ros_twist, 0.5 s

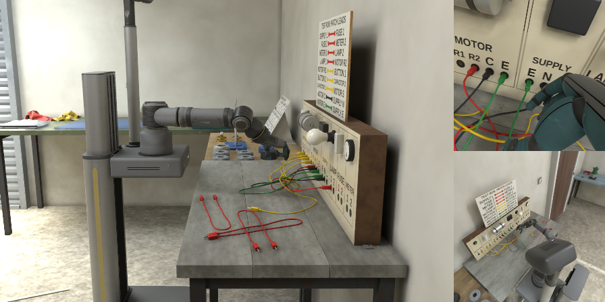R 529 -260 145, 10 52 -85, 98 -19 0, 29, tips 13 11 104, 12 68 105, 5 37 63. Base. Camera 378 -1827 499, -2 98 -21, 100 2 0

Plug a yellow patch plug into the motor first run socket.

twist: {linear: {x: 0.005, y: 0.032, z: -0.046}, angular: {x: 0.00, y: 0.00, z: 0.00}}
gripper: {position: 0.030}
thumb: {thumb_x: 0.000, thumb_y: 0.000, thumb_z: 0.000}
index: {index_x: 0.000, index_y: 0.000, index_z: 0.000}
middle: {middle_x: 0.000, middle_y: 0.000, middle_z: 0.000}
cmd_vel: {linear: {x: 0.000, y: 0.000}, angular: {z: 0.000}}
